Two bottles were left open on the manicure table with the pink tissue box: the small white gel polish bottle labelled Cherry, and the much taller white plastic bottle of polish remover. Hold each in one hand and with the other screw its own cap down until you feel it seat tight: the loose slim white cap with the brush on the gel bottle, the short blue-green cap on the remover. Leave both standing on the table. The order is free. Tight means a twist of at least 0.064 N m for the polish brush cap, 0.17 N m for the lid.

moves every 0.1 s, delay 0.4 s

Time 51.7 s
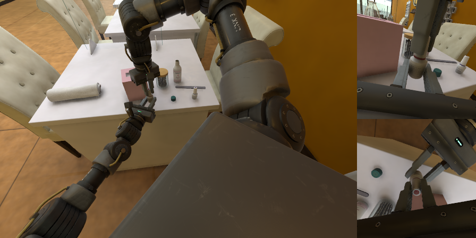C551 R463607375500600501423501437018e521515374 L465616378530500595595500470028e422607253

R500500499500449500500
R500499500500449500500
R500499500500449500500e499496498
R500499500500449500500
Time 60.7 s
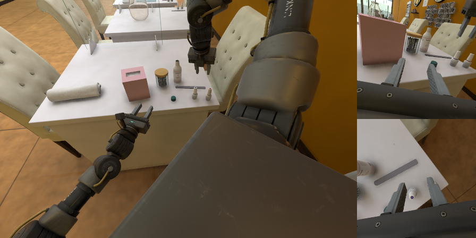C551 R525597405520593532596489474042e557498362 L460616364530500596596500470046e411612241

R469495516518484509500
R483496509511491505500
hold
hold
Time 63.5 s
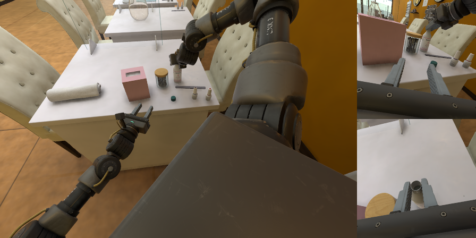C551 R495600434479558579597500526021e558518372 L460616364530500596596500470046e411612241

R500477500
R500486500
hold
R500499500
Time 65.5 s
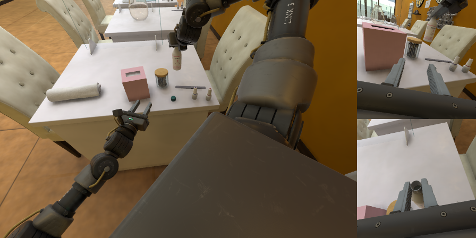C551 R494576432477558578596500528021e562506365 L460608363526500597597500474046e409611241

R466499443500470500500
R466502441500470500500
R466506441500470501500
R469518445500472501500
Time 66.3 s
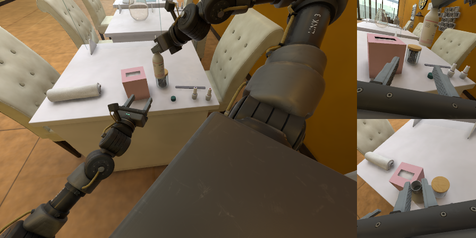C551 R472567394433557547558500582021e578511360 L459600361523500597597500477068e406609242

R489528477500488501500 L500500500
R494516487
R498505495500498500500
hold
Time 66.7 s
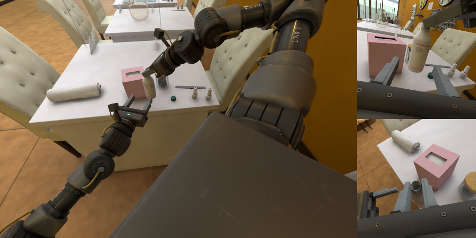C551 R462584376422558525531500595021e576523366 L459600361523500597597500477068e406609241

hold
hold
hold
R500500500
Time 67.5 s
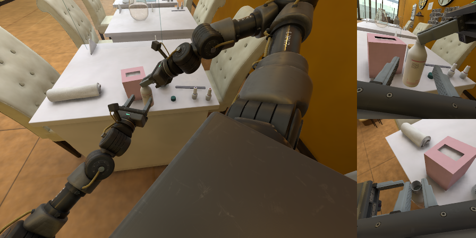C551 R460589371420557519523500597021e574528369 L459600361523500597597500477068e406609241

L503500509
L505501519
R500499500 L506501525
L506500525
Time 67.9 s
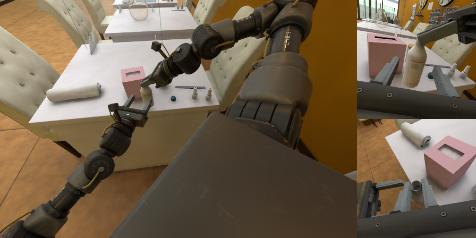C551 R460590371420557519523500597021e574528369 L459600361523500597597500477068e406609241

L506499522
L505500516500500500460
L503500509500500500460
L500500503500500500460
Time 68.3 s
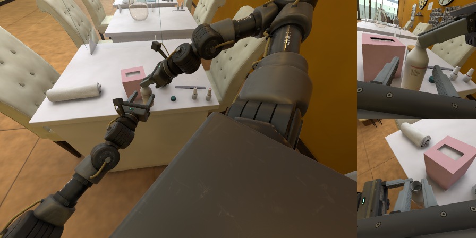C551 R460589371420557519523500597021e574528369 L461601369524500597597500476068e410607246

L499500500500500500460
L499500499500500500490
L500500499500500500490
L500500500500500500490
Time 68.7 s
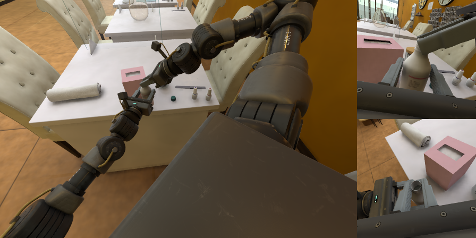C551 R460589371420557519523500597021e574528369 L463601375524500597597500476047e416604252

hold
hold
hold
hold
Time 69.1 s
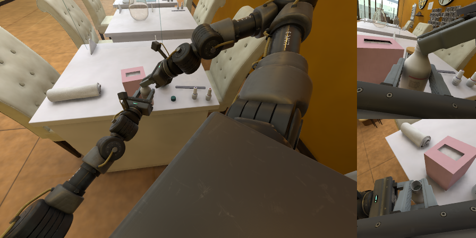C551 R460589371420557519523500597021e574528369 L463601375524500597597500476047e416604252

R500500500500500500523
hold
hold
hold
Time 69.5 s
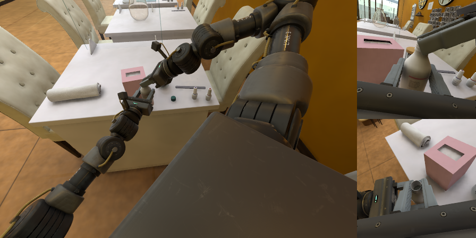C551 R460589371420557519523500597021e574528369 L463601375524500597597500476047e416604252

hold
hold
R506495498
R516488496
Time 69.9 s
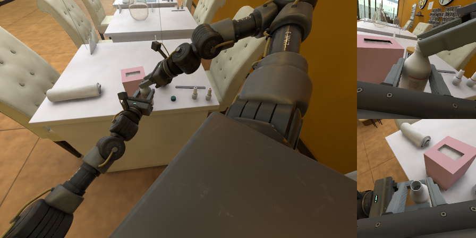C551 R460590371420557519523500597044e574528369 L462601375524500597597500476047e416604252

R524487496499500497500e529527490
R528494500498499492500
R526506507496499486500
R522518514495498480500
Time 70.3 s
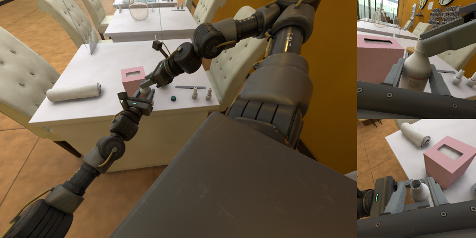C551 R462588371420557519523500597044e576529368 L463601375524500597597500476047e416604252

R520527518495498475500 L499499499
R522533522495497470500
R525538527494496466500
R528540529493496463500
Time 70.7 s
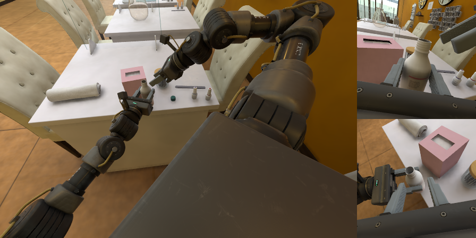C551 R472587372429568515522501598044e584535365 L462601375524500597597500476047e415604252

R527539528494497464500
R520535520496497473500
R512529511498498484500
R507519505
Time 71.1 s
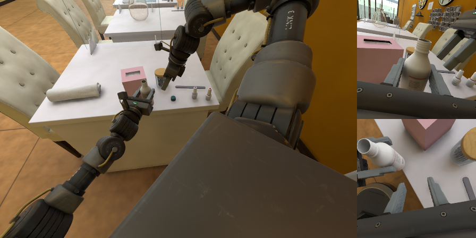C551 R482602383466594506516500599044e565511367 L463600375524500597597500476047e415604252

R503508502501500498500
R501501500
hold
R500499499500500500500
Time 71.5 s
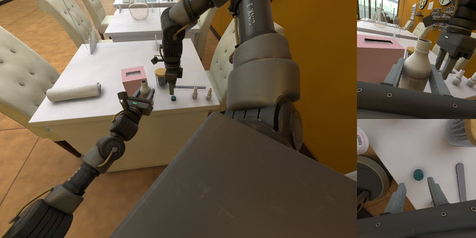C551 R490616390499600499513501599044e537506370 L463601375524500597597500476047e416604252

hold
R500504500
R499516501
R499527502
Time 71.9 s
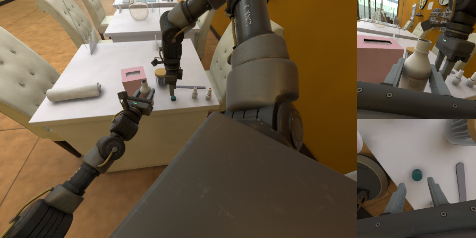C551 R490617391500600500513500599044e534507371 L463600375524500597597500476047e416604252

R499530502
R500524501500500500460
R500512499500500500460
R500502499500500500460
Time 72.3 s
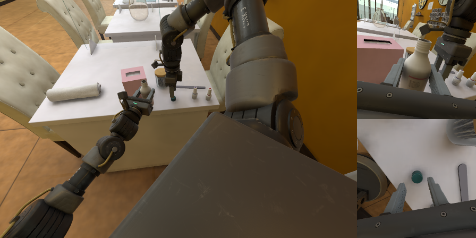C551 R490622391500600500513500599044e533509372 L463600375524500597597500476047e416604252

R500499499500500500463
hold
hold
R500497500
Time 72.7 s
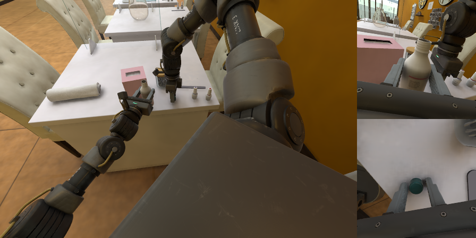C551 R490630391501600500513500599030e530515374 L463600375524500597597500476047e416604252

R500488500
R500479499
R500473499
R500472499500500500500
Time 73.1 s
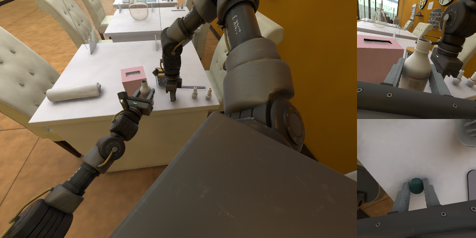C551 R490630391501600500513500599027e530515374 L463600375524500597597500476047e416604252

R500473500
R500478500
R500488500
hold
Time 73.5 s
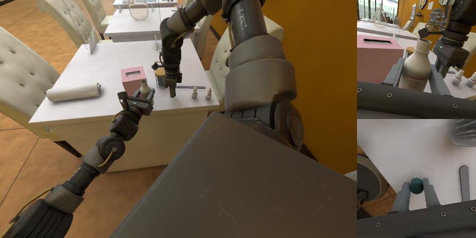C551 R490621391500600500513500599027e532510372 L463600375524500597597500476047e416604252

hold
R495485497500494500500
R491467494500486500500e502482490
R486451490500479500500e505478487
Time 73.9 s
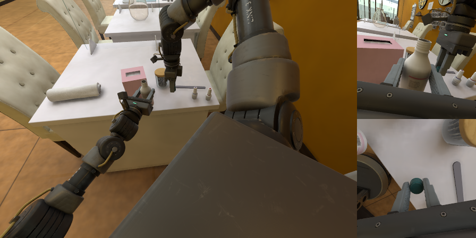C551 R490614391500600500513500599027e534505370 L463600375524500597597500476047e416604252

R484445488500474500500e505480487
R479446487500466500500e500483488
R476454485500461499500e492487491
R473470483500458499500e486494496
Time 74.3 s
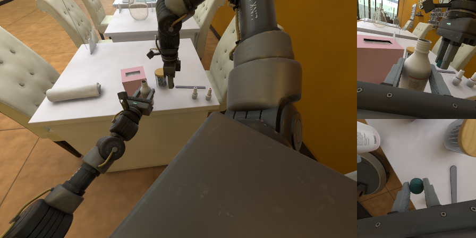C551 R487605390500600500500500600027e535501367 L463601375524500597597500476047e416604252

R472484482500456500500e482500500
R472492482499455500500e480503502
R473494483500456500500e478499498
R476494485500461500500e479495495
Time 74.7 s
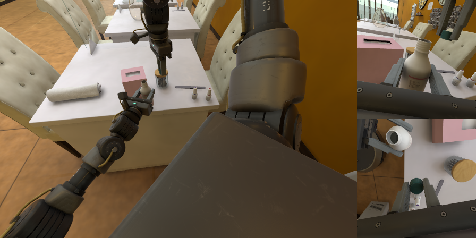C551 R478584384500600501451499587027e535494362 L463601375524500597597500476047e416604252

R480496486500468500500e484500498
R487504491500479500500e489506503
R494512496500490500500
R498510499499496500500
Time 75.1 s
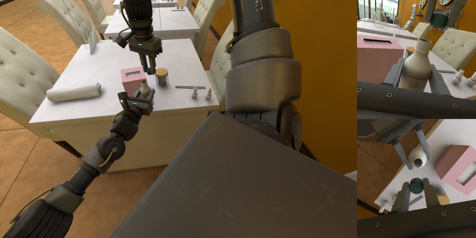C551 R467580376500600500408500540027e527493362 L463601375524500597597500476047e416604252

hold
hold
hold
hold
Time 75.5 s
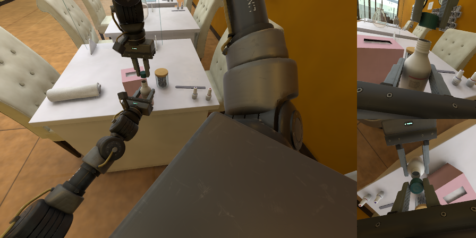C551 R462583373500600500401500514027e521494362 L463601375524500597597500476047e416604252

hold
R499502496
R498504493
R498504493
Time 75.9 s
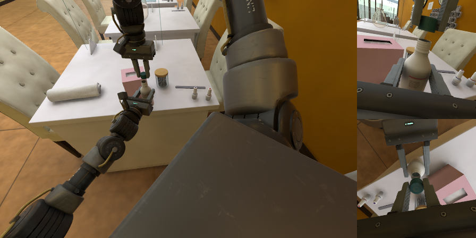C551 R462583373500600500401500514027e521495363 L463601375524500597597500476047e416604252

R499503495
R499503497
R500504499
R500504499
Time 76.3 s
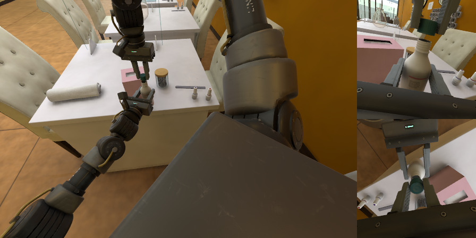C551 R461584372500600500401500514027e521495363 L463601375524500597597500476047e416604252

R500503500
R500503500
R500503500
hold
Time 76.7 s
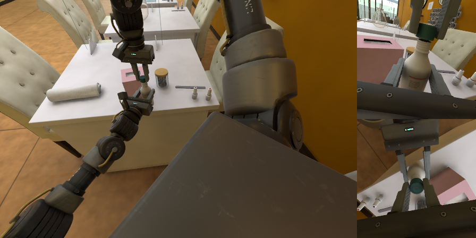C551 R461586371500600500401500514027e520496363 L463601375524500597597500476047e416604252

hold
hold
R502500499
R503500498
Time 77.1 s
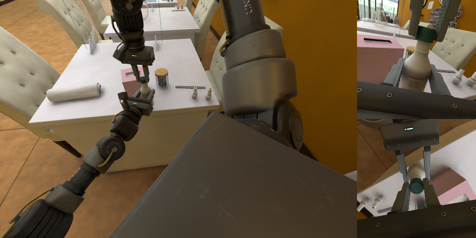C551 R461587371500600500401500514027e520496363 L463601375524501597597500476047e416604252

R502500498
R500500498
R498499498
R497500499
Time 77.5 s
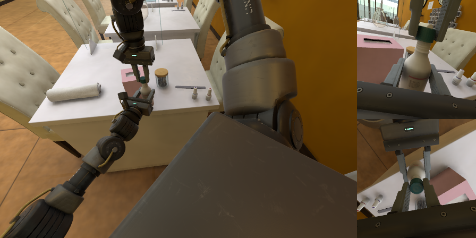C551 R461586371500600500401500514027e520496363 L463601375524500597597500476047e416604252

R498500501
R499499502
R500499502
R501499502
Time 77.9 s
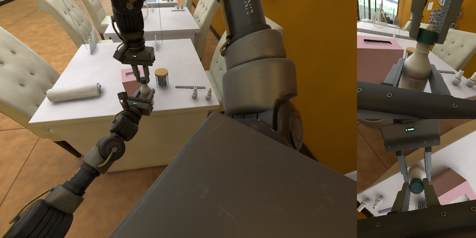C551 R461587370500600500401500514027e520496363 L463600375524500597597500476047e416604252

R502499501501500501500
R502500500
R502500498
hold
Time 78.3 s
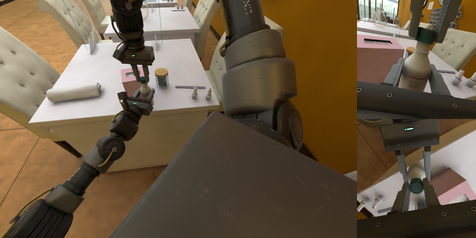C551 R461587371501600499401501514027e520496363 L462601375524500597597500476047e416604252

R499500499
R498501500
hold
hold
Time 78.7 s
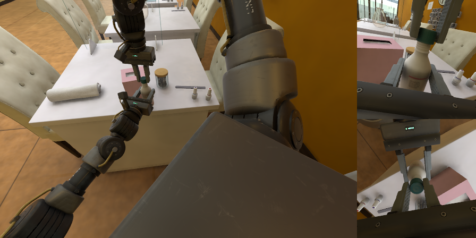C551 R462587371500600500401500514027e521496363 L463601375524500597597500476047e416604252

hold
R500500499
hold
R500503500
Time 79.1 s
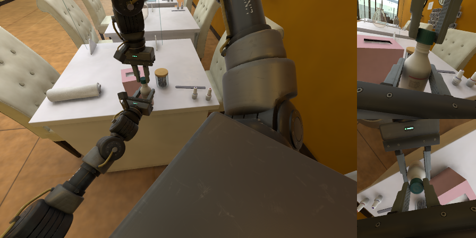C551 R461587371500600500401500514027e521496363 L463601375524500597597500476047e416604252

R500506500
R500506500
R500504500500504500500
R499502500500524500500e500506504
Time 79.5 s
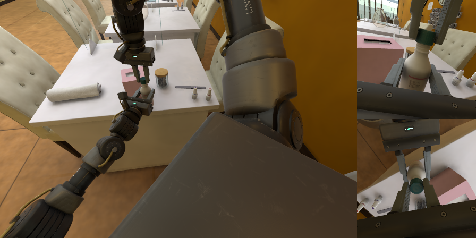C551 R461587371500600500401500514027e521496363 L463601375524500597597500476047e416604252

R499501500500545500500
R499501501500556500500
R500501501500559500500e502509506
R500501501500559500500
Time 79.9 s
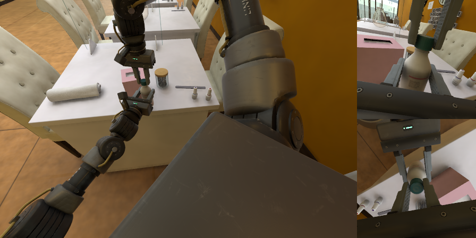C551 R461589371500600500402500520027e520497364 L462601375524501597597500476047e416604252

R500501501500559500500
R500501501501559500500e502508505
R500501501501559500500
R500501501500559500500
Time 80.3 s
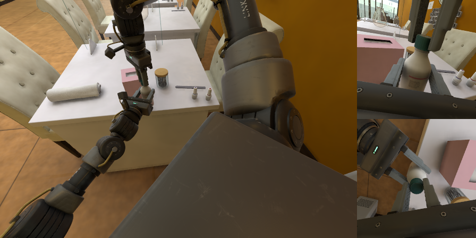C551 R461589371500600500446501584027e520500366 L463601375524501597597500476047e416604252

R501501501500559500500e501499500
R501501500501559500500
R501501500501559500500
R501501500500558500500e500500500
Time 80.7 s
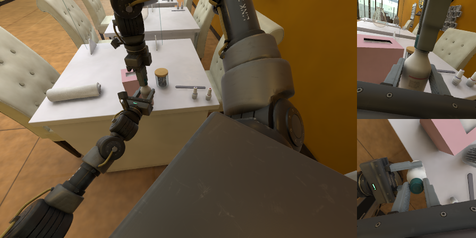C551 R461589371500600499528500596027e521503368 L463601376524501597597500476047e416604252

R501501500500559500500
R501501500500559500500
R501501499500558500500
R501501499500558499500e499498499
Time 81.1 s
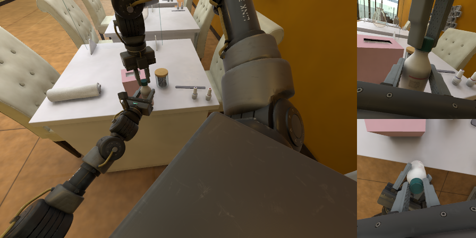C551 R461590371500600500591500542027e521504368 L463601376524501597597500476047e416604252

R501501499500558499500
R500501499500559500500
R500502499500558500500e500501500
R501502499500558500500
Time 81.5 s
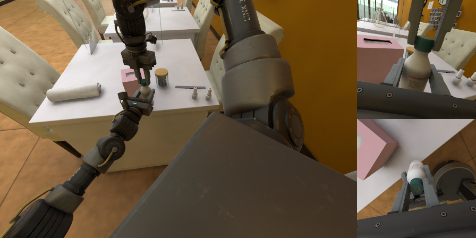C551 R462590371499600500591500459027e522504369 L463601375524501597597500476047e416604252

R500501499500558500500
R499501499500558500500
R499501499500555500500
R499501499499536500500
